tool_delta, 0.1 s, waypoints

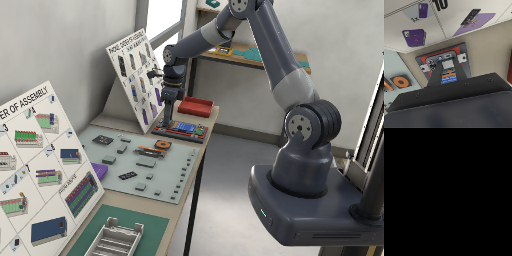R -8 552 1378, 0 100 0, 18 0 98, 30. Base. Camera 584, 5 39 92, 99 -14 0

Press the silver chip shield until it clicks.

R500499498 B500499500
